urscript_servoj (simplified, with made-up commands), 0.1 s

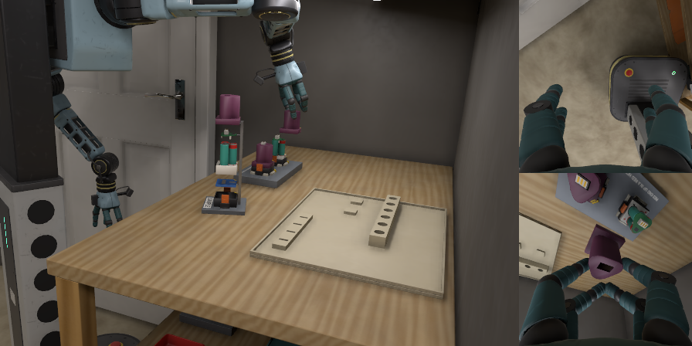R joints 98 52 -107 106 71 -78 -1, 527 -254 1049, 29 -18 -94, 52 85 0, 35, tips 19 -24 130, 19 27 131, -19 5 125, -19 -5 125. L joints -9 38 -55 78 -162 43 -41, 182 249 608, 0 0 -100, 0 -100 0, 112, tips 19 66 131, 19 -66 131, -19 -66 131, -19 66 131. Torso joints 812. Base. Camera -372 -1151 1224, 63 73 -27, 77 -64 5
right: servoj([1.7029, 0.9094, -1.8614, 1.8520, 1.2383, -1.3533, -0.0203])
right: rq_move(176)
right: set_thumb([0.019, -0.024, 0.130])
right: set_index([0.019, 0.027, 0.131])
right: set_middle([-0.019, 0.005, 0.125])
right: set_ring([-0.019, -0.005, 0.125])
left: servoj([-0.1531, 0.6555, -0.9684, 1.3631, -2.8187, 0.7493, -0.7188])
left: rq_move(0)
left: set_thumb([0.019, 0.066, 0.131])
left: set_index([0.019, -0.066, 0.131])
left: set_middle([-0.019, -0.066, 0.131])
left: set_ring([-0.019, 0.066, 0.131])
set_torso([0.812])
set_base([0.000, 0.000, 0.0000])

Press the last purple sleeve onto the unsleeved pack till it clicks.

right: servoj([1.6716, 0.7197, -1.8475, 1.7542, 1.2477, -1.3546, 0.0688])
right: rq_move(210)
right: set_thumb([0.019, 0.005, 0.118])
right: set_index([0.019, -0.018, 0.106])
right: set_middle([-0.019, -0.015, 0.112])
right: set_ring([-0.019, 0.016, 0.111])
left: servoj([-0.1556, 0.6592, -0.9674, 1.3711, -2.8200, 0.7528, -0.7162])
set_torso([0.811])
set_base([0.000, 0.000, -0.0002])
